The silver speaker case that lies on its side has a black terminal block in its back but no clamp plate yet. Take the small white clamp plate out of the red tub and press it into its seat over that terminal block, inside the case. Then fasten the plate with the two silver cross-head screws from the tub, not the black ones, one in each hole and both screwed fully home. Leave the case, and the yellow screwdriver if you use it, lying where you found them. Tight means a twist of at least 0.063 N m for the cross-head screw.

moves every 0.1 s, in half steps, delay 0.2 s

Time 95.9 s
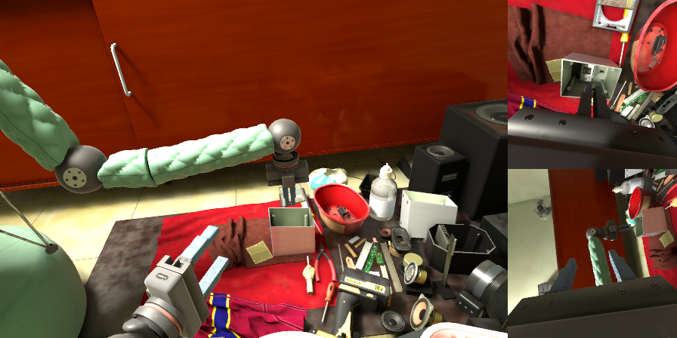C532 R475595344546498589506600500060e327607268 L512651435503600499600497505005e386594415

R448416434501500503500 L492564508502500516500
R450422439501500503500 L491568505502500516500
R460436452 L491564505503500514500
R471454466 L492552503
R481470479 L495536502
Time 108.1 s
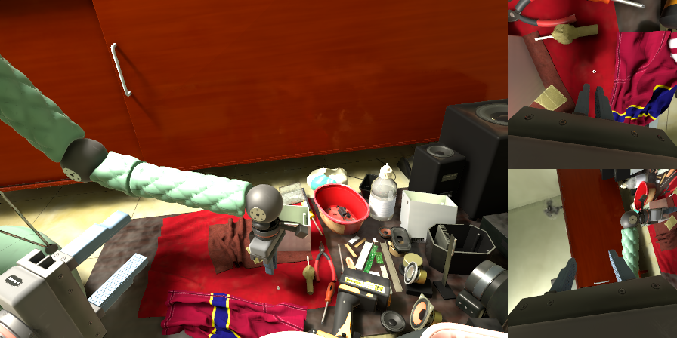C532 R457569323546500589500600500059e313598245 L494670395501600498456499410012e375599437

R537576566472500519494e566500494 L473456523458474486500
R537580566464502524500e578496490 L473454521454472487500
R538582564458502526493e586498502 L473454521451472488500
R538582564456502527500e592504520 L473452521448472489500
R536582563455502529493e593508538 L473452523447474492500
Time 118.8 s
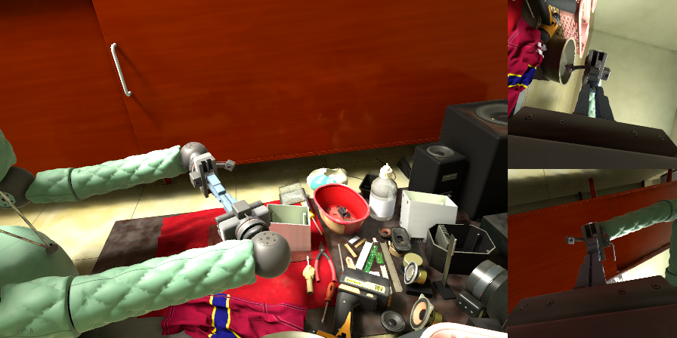C532 R470619408455500589411500455002e377601321 L469619409546506411503400495011e321612431

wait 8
R501498498500500500512
hold
hold
hold
hold
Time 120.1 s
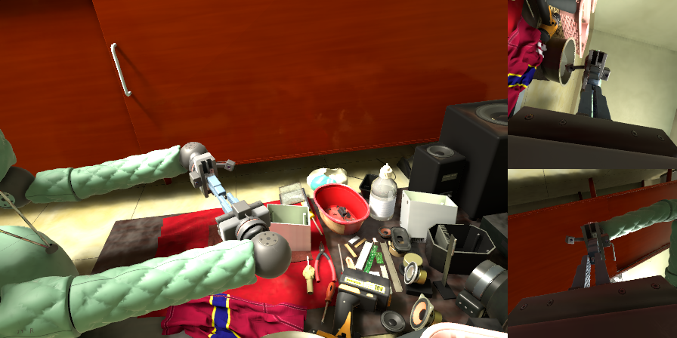C532 R470619408454500589411499454014e377601321 L469619409546506411503400495005e321612431

hold
R499496497
R501496492
R506498485
R511498479
R510496478
R509496480
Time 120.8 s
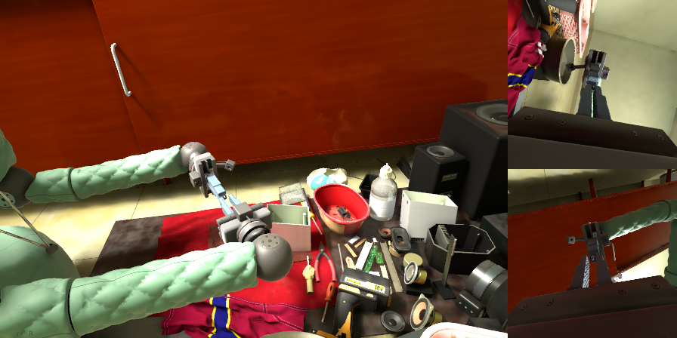C532 R471619406455500589411499455014e377601320 L469619409546505411503400495005e321612431

R506498487
hold
hold
R498496499
hold
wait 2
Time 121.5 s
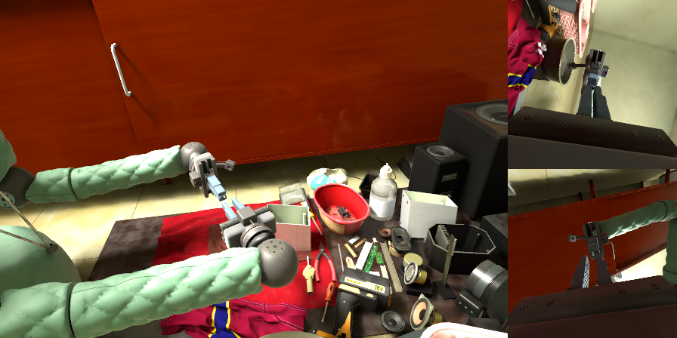C532 R473619403455500589411499455014e379600319 L469619409546505411503400495005e321612431

R496492489 L509502504502500501500
R492484477501500498500 L521508511504500506500
R488470458505504493500 L531516518509498515500
R486456442509510484500 L536522522516496524500
R482450425513520471500 L540526524521492537500
R482446420516526459500 L540526524526490546500
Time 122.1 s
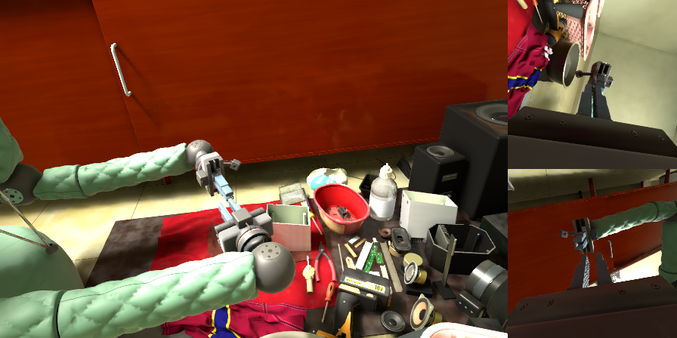C532 R471615396457500590410504457014e376602316 L474622411546513412510401491005e325612434

R483444419517532451500 L536528527531486548500e546490546
R484442417516534444500 L537528529533484549500
R483442414512534442500 L538528527533480549500
R483442412510536441500 L539526530533476549500
R484442415506536441500e421512492 L537526531533474545500
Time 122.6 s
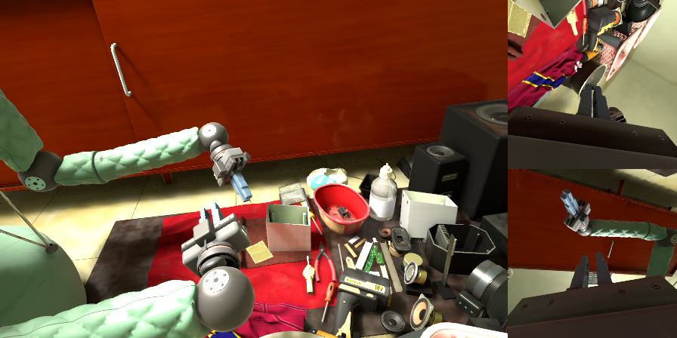C532 R467601375482501598413546483014e355609306 L484630419541552425552419472005e335609446

R484444417502534440500e427508497 L534524532534474543500
R484444415498534440500e429506467 L536522533536472542500
R483444412493536440500e429502443 L536522533537468540500
R484442410490536441500 L536522533539466536500
R483442412487534444500 L534520532540466533500
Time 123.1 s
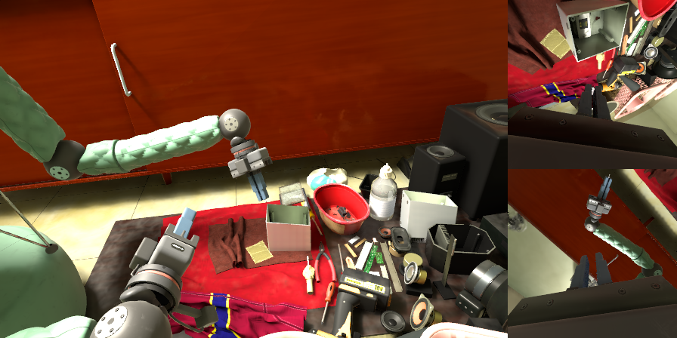C532 R463587352515501599449586507014e334612300 L494638427527586456585458470005e353605451

R483444414485532450500 L534520532539466530500
R482446416483528458500 L534518532537468525500
R482450425487520468500e470498489 L537516531531474518500
R483458438493512482500e484498487 L536518528525482513500
R490470458e496498485 L528528521513490510500
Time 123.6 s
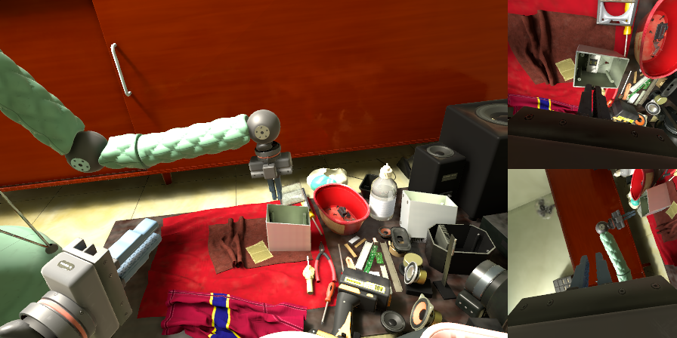C532 R458572329543501590494600502014e317611293 L504644436508599494599491490005e372599448

R492480473499502497500e501498487 L518540514506496507500
L507556509501498509500
R497496497 L499564506499500513500
L496568505499500513500
L496566505500500511500
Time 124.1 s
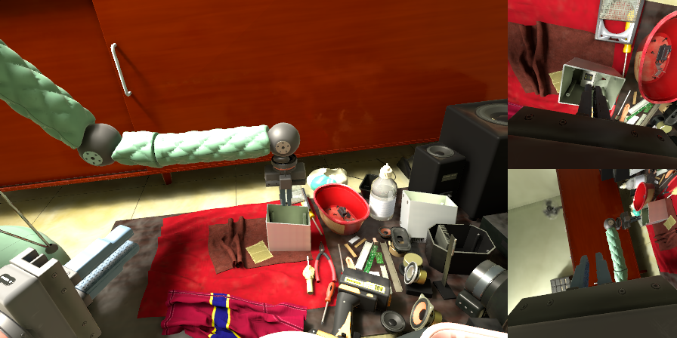C532 R456567321546501589500600499014e315611290 L509656440498600503600502496005e384593446

L494564504499500506500
L494558504
L495544502
L497530501
L499516502
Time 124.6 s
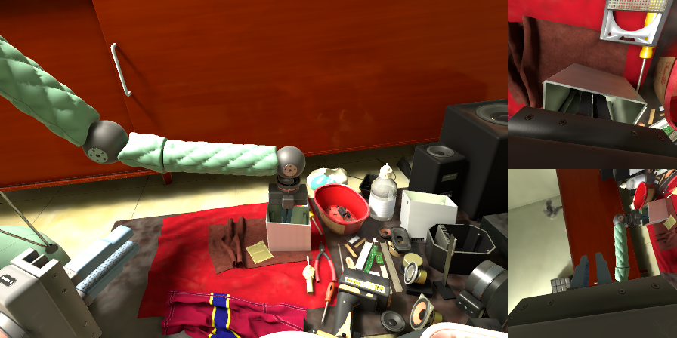C532 R456567321546501589500600500014e315611290 L508673442491600503600509496005e390590443

L497508501
L500502500
hold
hold
hold
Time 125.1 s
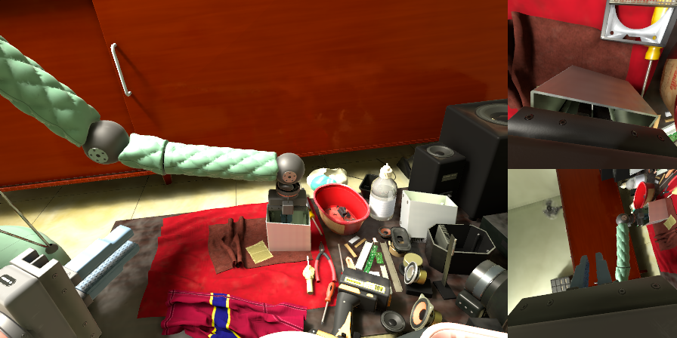C532 R456567321546500589500600500014e315611290 L508677442492600503600509496005e391590443

hold
L499498502
L498500504
L499500506
hold
L499498502
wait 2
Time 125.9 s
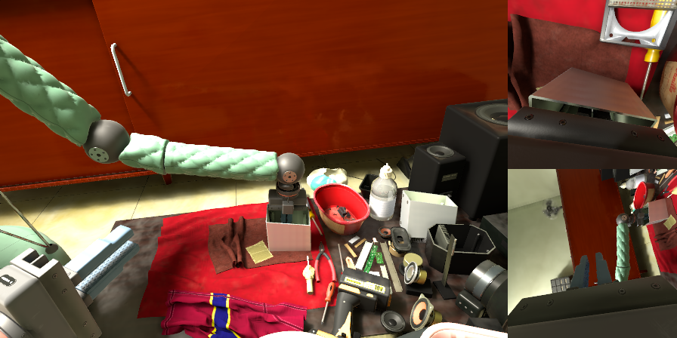C532 R456567321546500589500600500014e315611290 L508678443492600503600509496005e391590443

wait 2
L499498502
L497500501
L498502499
hold
L500498500
hold
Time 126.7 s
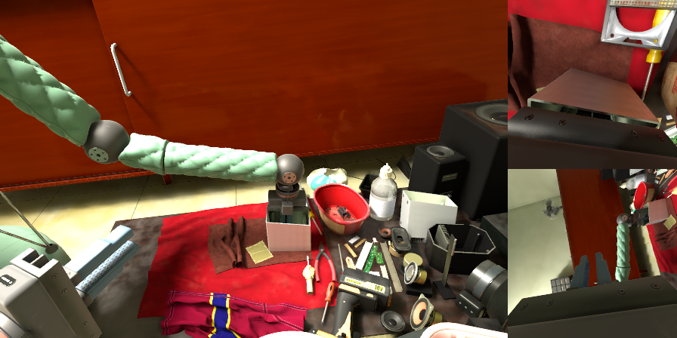C532 R456567321546500589500600500014e315611290 L507679443491600503600509496005e391590443

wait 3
L500498500
hold
L500500500
L500500500
L500500500
hold
L500498500
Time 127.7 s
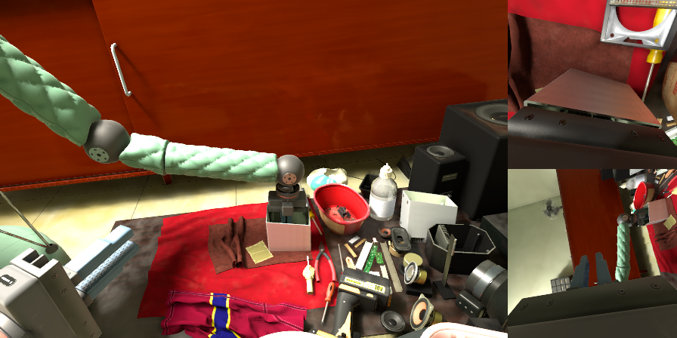C532 R456567321546500589500600500014e315611290 L507679443492600503600509496005e391589443

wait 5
L498498499
hold
L500498500500500500510
L499498502500500500508
hold
hold
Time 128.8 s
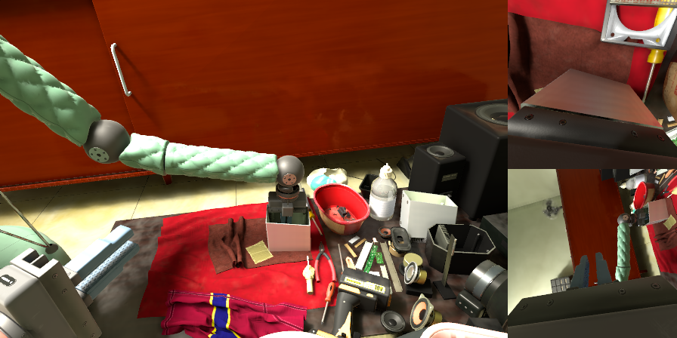C532 R456567321546500589500600500014e315611290 L507680443491600503600509496005e391589443

hold
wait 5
L501488498
L502478496
L502466496
L502456496501500498500
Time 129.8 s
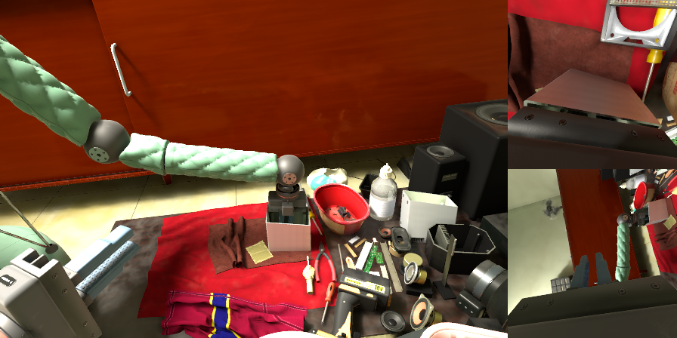C532 R456567321546500589500600500014e315611290 L507679443491600503600509496013e391589443

L505442493500500496500
L507432490499500493500e484508511
L507426490499500491500
L505428489501500492500
L507438483501500494500
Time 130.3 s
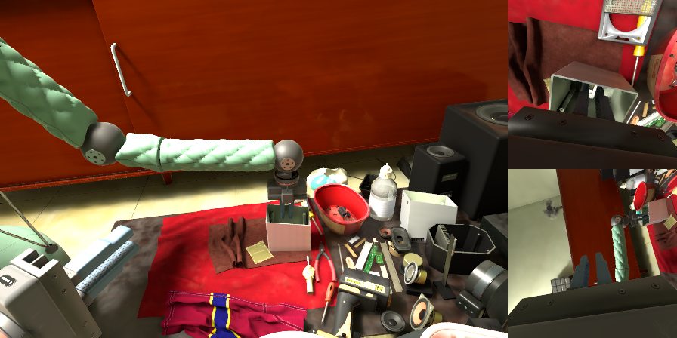C532 R456567321546500589500600500014e315611290 L509665441496600503600504496013e387592444

L510452478500504496500
L512470468499518497500
L517486460499536497500
L517494455498558499500
L518494453498578499500
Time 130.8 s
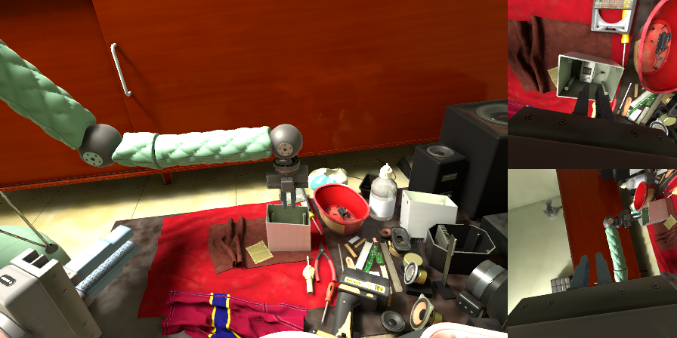C532 R456567321546500589500600500014e315611290 L511653435501600503599500487013e385593444

L517494455499592497500
L518496453500600496500e529476530
L518496453502604496500
L517496455502604496500
L518494453502604496500
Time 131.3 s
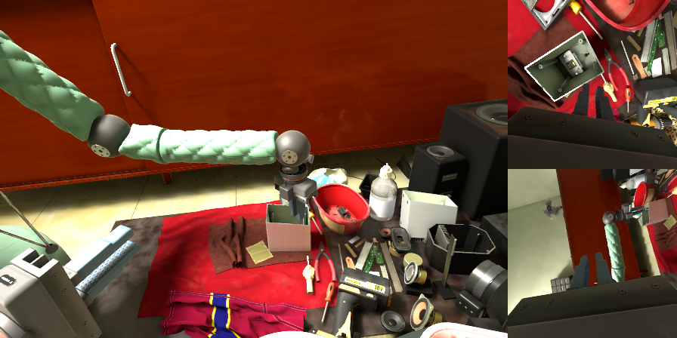C532 R456567321546500589500600500014e315611290 L516652422504600501561498421013e391588449

L517496455502602494500
L517496455502604494500
L516500457505604493503
L516504457506604492500
L516508459508604492506
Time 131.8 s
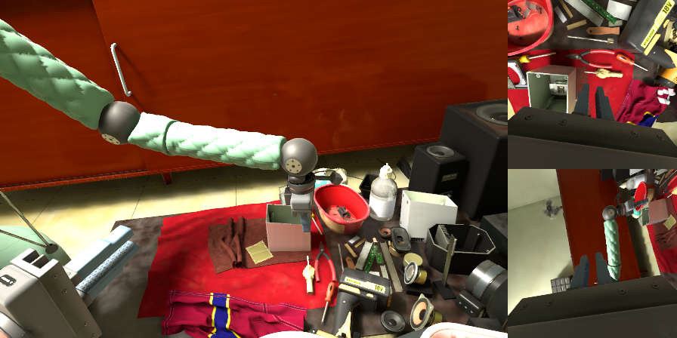C532 R456567321546500589500600500014e315611290 L521652410508600498469501405013e399582454

L514510462508602492500
L515510461508604491504
L514516462508604491500
L514516462510600491500
L513520464510588491500
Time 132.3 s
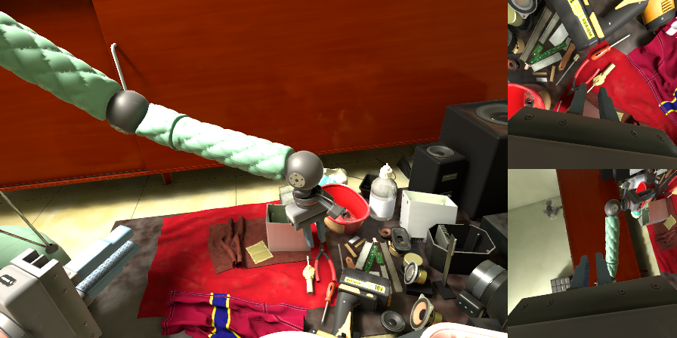C532 R456567321546500589500600500014e315611290 L525656399513599496405511471023e406575455

L513518464508572492500
L511516465505550493500
L510510472502528494503
L506508481501514498500
L502504490
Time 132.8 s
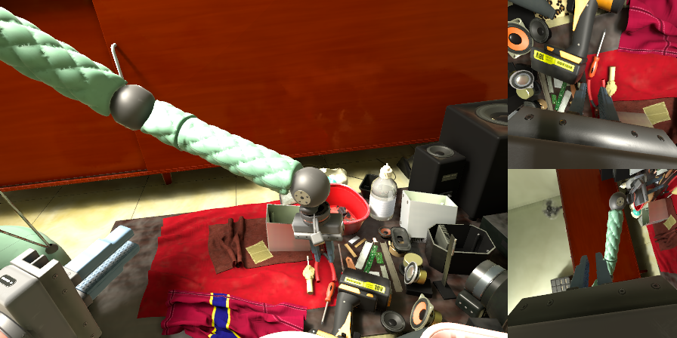C532 R456567321546500589500600500014e315611290 L529661390516599494408517535023e413570450

L501500494
hold
hold
hold
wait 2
R500500500 L499502502
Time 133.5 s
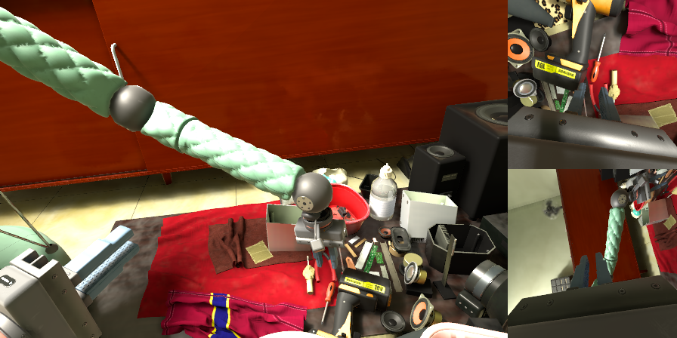C532 R456567321546500589500600500014e314611290 L530663388516599493409517539026e414570447

R500512500e504516500 L499512502e506512496
R499526502e504532500 L498524499e506526496
R499528502e504536500 L498528499e504532495
R498516499e504522500 L501516498e503522493
Re503508499
L500496500
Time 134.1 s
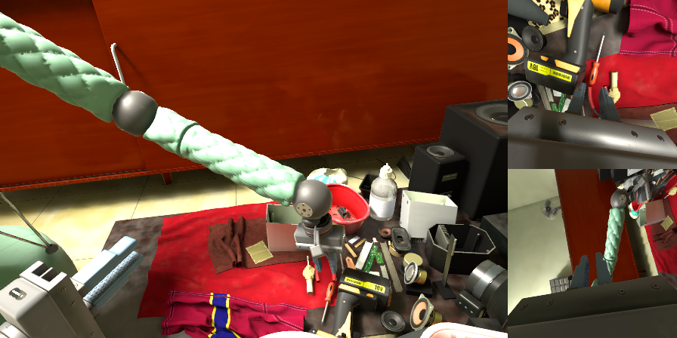C532 R456572321546500589500600500014e315616290 L529668388516599493409517539026e415574447

R499498502
hold
hold
L499508502
L499518502501502498500
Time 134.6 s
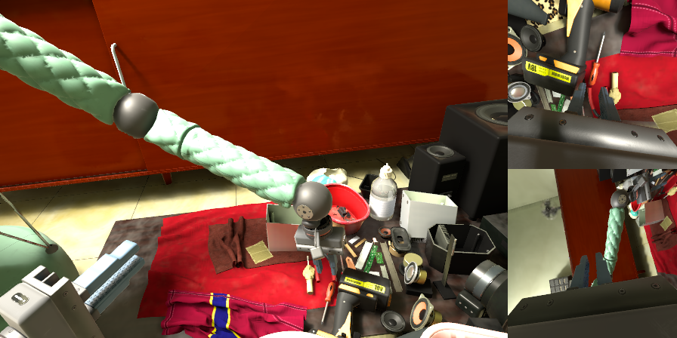C532 R456573321546500589500600500014e315617290 L530669388516599493409517539026e415575447

L500532500
L503540499500502500500
L503544497
L505542498
L507538499
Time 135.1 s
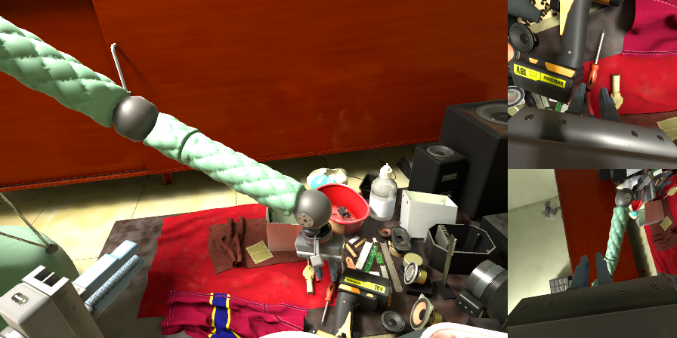C532 R456573321546500589500600500014e315617290 L530676388516598493410517540026e415576443

L506530496
L503522499
L500516500
L500508500
L501504498
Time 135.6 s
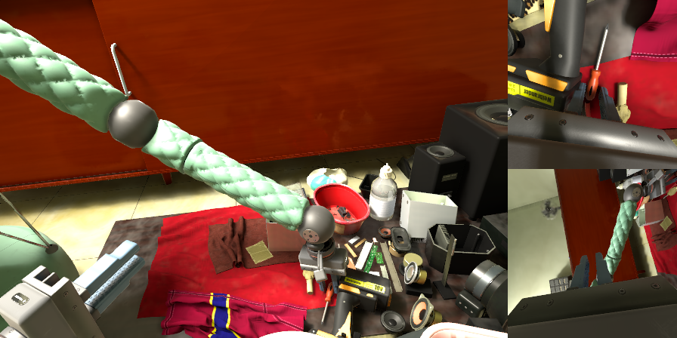C532 R456573321546500589500600500014e315617290 L532686387516599493410517540026e418574432

hold
hold
hold
R499496502
L498500499498500499474
hold
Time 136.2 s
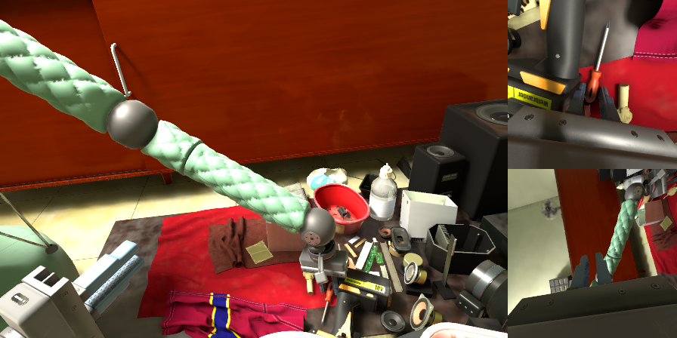C532 R456573321546500589500600500014e315617290 L532687387516599493410517540026e419574429

hold
hold
hold
hold
L495486502
L494472504
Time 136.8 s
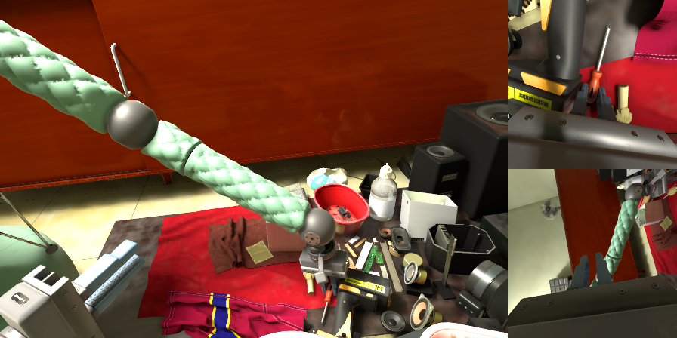C532 R456573321546500589500600500014e315617290 L532687387516598493410517540017e419574429

L491448505
L488426503500500500500
L486420507
L485426504500500500500
L481442505502502496500
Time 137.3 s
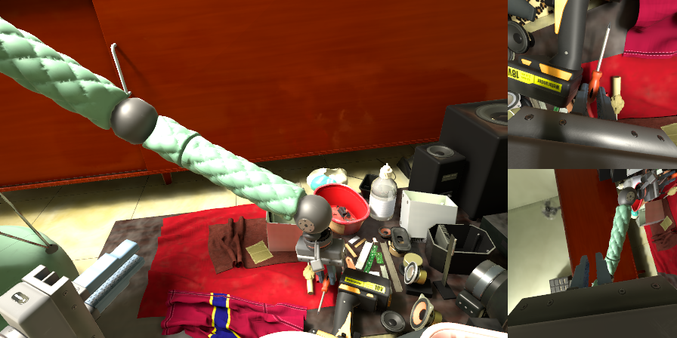C532 R456573321546500589500600500014e315617290 L530676388516598493410518540017e415576441

L478456501505506489500
L479470504511512479500e476508551
L481474503516518468500e473508554
L481476503522522459500
L480478502528522455500
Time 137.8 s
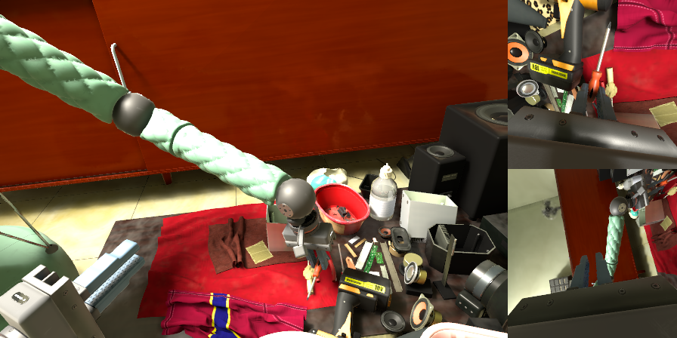C532 R456573321546500589500600500014e315617290 L525664389527596498415525547017e410578456

L481480505533522453500
L481480505535522454500
L479482504537520455500
L477484503541518456500
L478486506542516457500
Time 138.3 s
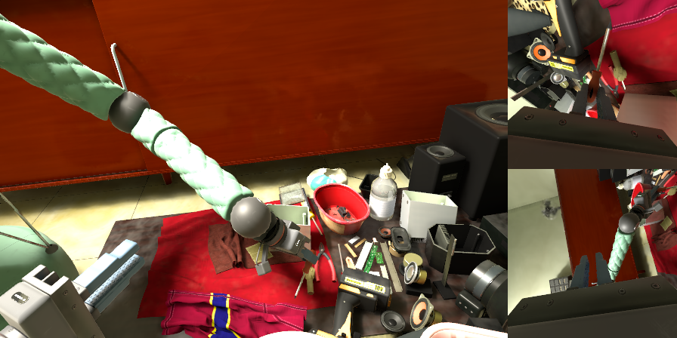C532 R456573321546500589500600500014e315617290 L519658390564576513441538572017e401580469

L478490506542512457500
L473494506544510458500
L472494505548508460500
L472494505547504461500
L471496503544502463500
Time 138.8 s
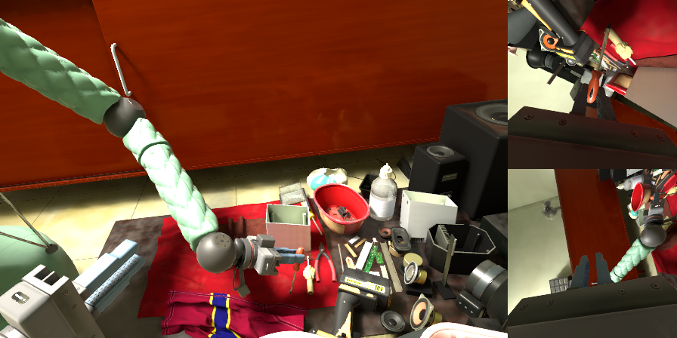C532 R456573321546500589500600500014e315617290 L513657391589538526463523590017e396584469

L470500504537500470500
L471502503527498479500e500510474
L475506502516498487500
L484512502
L492518503
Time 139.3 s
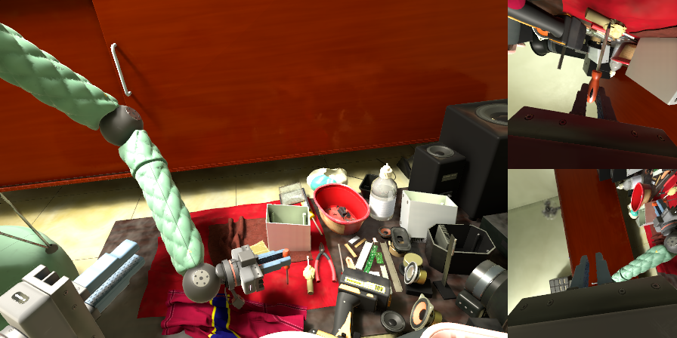C532 R456573321546500589500600500014e315617290 L505657392595503533467501595017e395588463

L496518500
L498516499
L500514500
L502510501
L500504500
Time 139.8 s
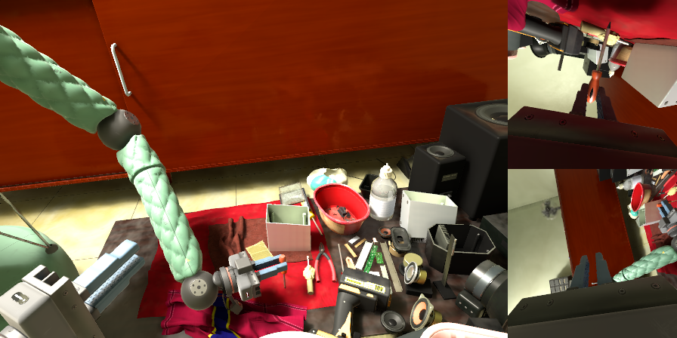C532 R456573321546500589500600500014e315617290 L503662392594502533467500594017e394589460

L499502502
hold
hold
hold
L498502499499500502508
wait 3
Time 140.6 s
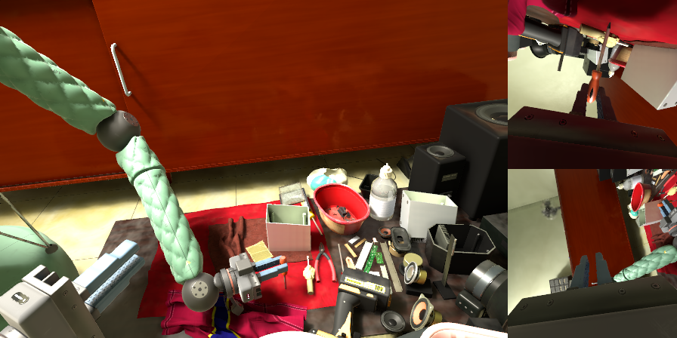C532 R456573321546500589500600500014e315617290 L504663392594501533467500594017e394590459

L497502501499500502508
hold
L494502499
L490502498
L488500497
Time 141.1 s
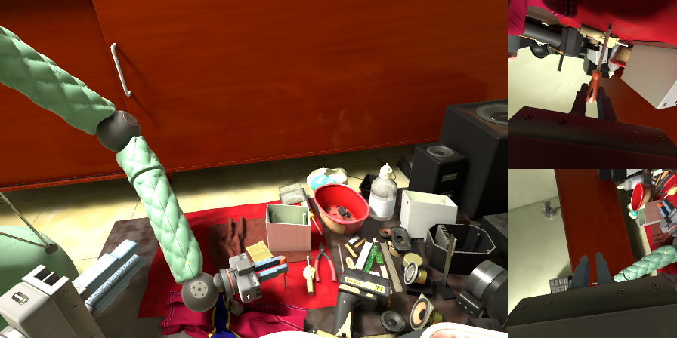C532 R456573321546500589500600500014e315617290 L503663392594501533467499594018e394590459

L486502496
L485502496
L483502495
L483504495498500506500
L483504495496500509500
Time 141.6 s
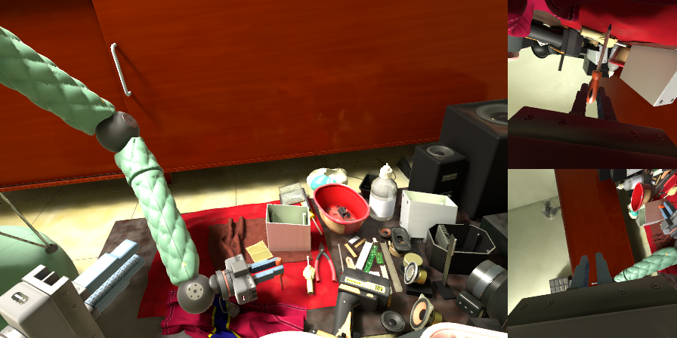C532 R456573321546500589500600500014e315617290 L501663391594501533467499594018e392591459

L485506496494500513500
L486504496494500515508
L485502496494500519500
L485502494492500523500
L485504496492500525500
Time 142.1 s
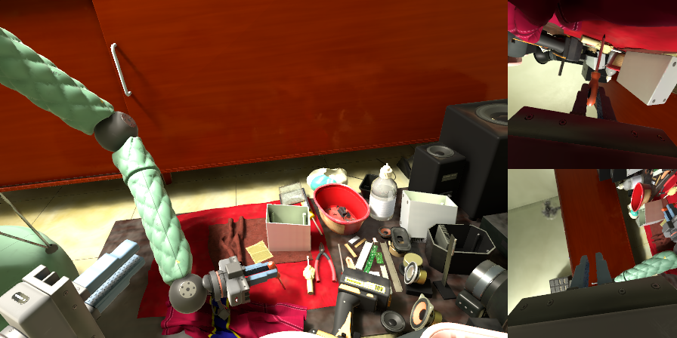C532 R456573321546500589500600500014e315617290 L496665390594511533467500594016e390591462

L486506496492500525500e498492519
L485506494491500527500
L487506494491500527500
L486506496489500526500
L486508496489500526500
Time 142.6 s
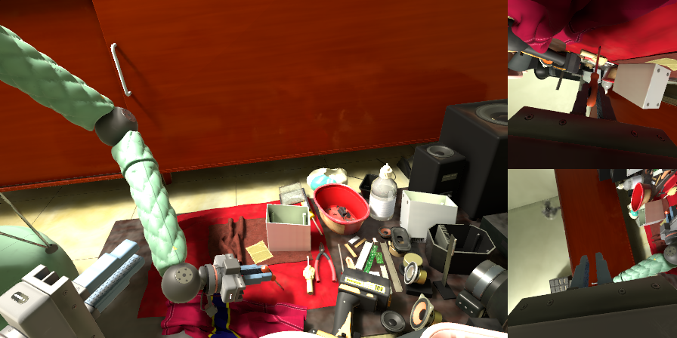C532 R456573321546500589500600500014e315617290 L493667388589534531467500594016e389590468

L486508496491500527500
L487508494491500527500
L489508495492500525500
L488508497492500525500
L492504499493500521500
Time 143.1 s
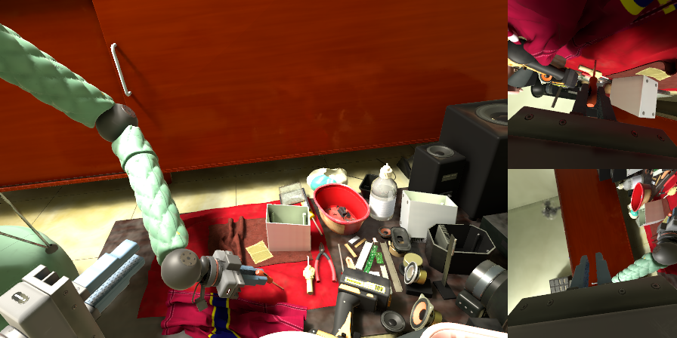C532 R456573321546500589500600500014e315617290 L489669387578556527467500594016e388589472

L494504498496500515500
L496502498495500511500
L496502498497500507500
hold
hold
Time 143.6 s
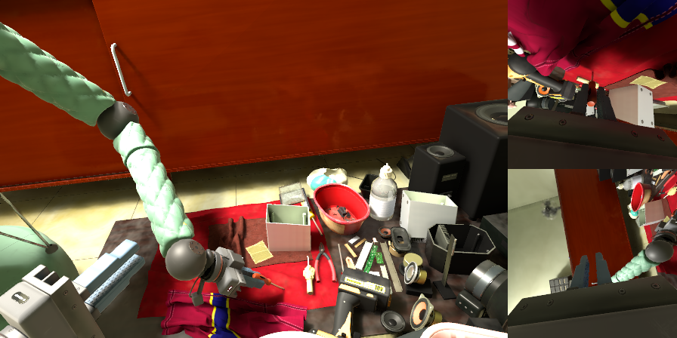C532 R456573321546500589500600500014e315617290 L487671386568570524467500594016e389587473

hold
L500498500500500500490
hold
hold
hold
hold
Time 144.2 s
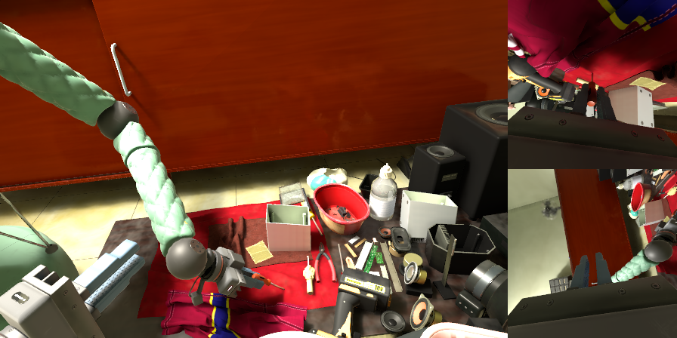C532 R456573321546500589500600500014e315617290 L487671386567570524467500594016e389587473

hold
L500496500500500500508
L500496500499500502500
L499498502498500504500
L500498500498500506500
L500498500497500507500
L498498499495500511500
L498498499495500511500
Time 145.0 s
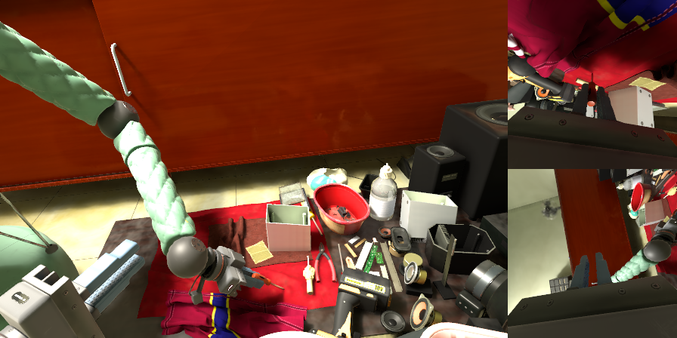C532 R456573321546500589500600500014e315617290 L487671386565572523467500594016e389587474

L498498499496500509508
hold
hold
hold
L500498500500500500490
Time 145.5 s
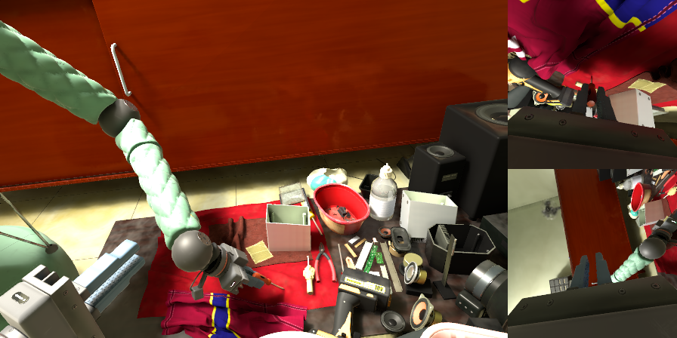C532 R456573321546500589500600500014e315617290 L486671386560577521467500594016e390586474

hold
hold
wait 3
R498494499 L498494499
R498484499e503488499 L500484500e505484498
R500470500e502472501 L500470500e505468498
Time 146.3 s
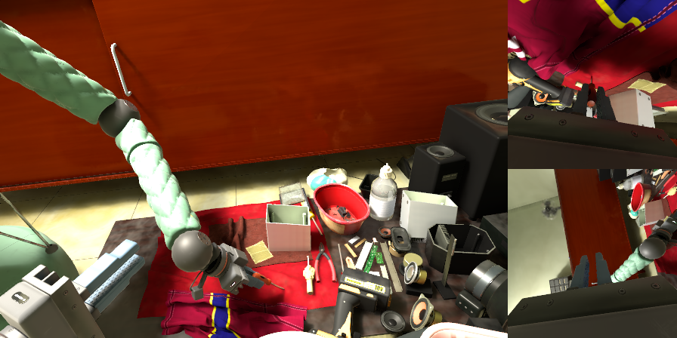C532 R456573321546500589500600500014e315617290 L486671386560577521467500594016e390586474

R500456500e504460500 L502456501e503458497
R499448502e505458498 L498448499e500458500
R497444501e506458496 L500444500e502456501
R498452499e505458498 L499450502e501458498
R500456500e504458500 L499456502e501458498
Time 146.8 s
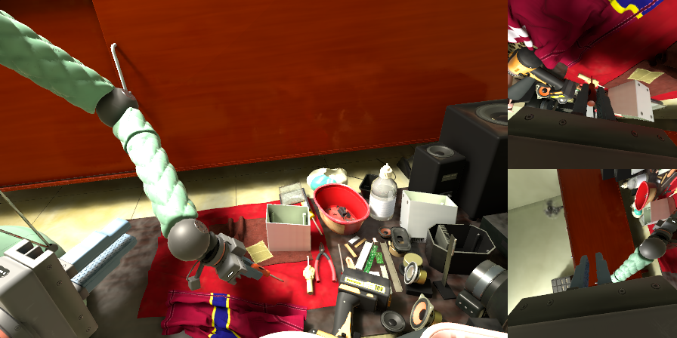C532 R456563321546500589500600500014e315609289 L486661386560577521467501594016e390578475

R500458500e504458502 L500458500e500460496
R500458500e502458501 L500458500e500460496
R498456499e503458499 L500454500e502458496
R497454501e503458499 L500454500e502460496
R497456501e504460502 L500456500e500460496
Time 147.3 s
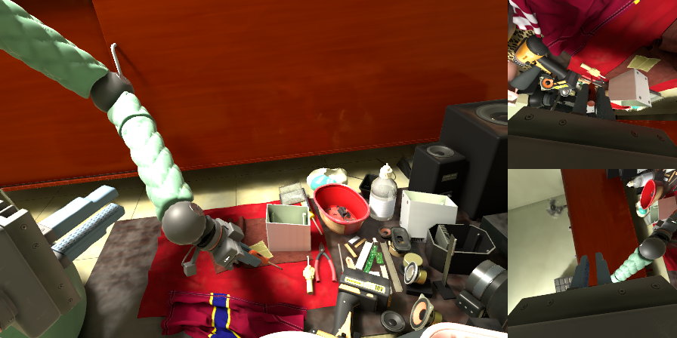C532 R456551321546500589500600500014e315598289 L486650386560577521467500594016e390567475

R500456500e504458502 L500458500e500460496
R500464500e502458501 L500464500e501462494
R500472500e499462502 L500472500e499466491
hold
R497496501
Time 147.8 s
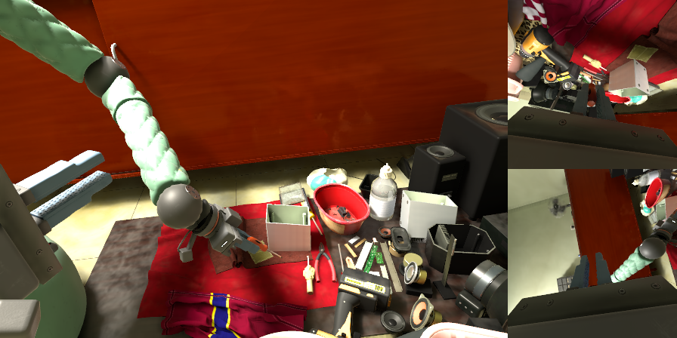C532 R456541321546500589500600500014e315587289 L487640386560577521467500594016e390556475

hold
hold
hold
L502492510498498499500
L507490520496494500500
